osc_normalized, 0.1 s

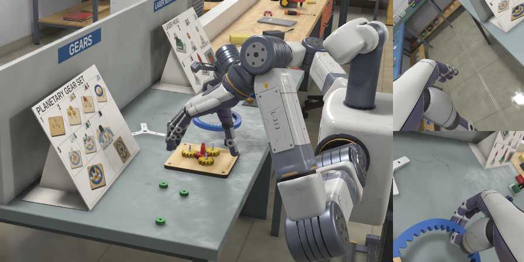R 519 -379 110, 0 0 -100, 55 -84 1, 11, tips 15 34 124, 24 60 125, 6 60 124, -10 42 56, -22 42 51. L 322 457 339, 0 0 -100, -100 0 0, 96, tips 15 12 123, 21 -106 124, 4 -106 125, -13 -107 122, -28 -104 102. Camera 42 1581 828, 24 -90 -37, -96 -27 5

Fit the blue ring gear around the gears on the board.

[0.007, 0.118, -0.006, 0.002, 0.002, -0.012, 1.00, 0.000, 0.000, 0.000, 0.000, 0.000, 0.000, 0.000, 0.000, 0.000, 0.000, 0.000, 0.000, 0.000, 0.000, 0.000, 0.000, 0.000, 0.000, 0.000, 0.000, 0.000, -1.00, 0.000, 0.000, 0.000, 0.000, 0.000, 0.000, 0.000, 0.000, 0.000, 0.000, 0.000, 0.000, 0.000, 0.000, 0.000]
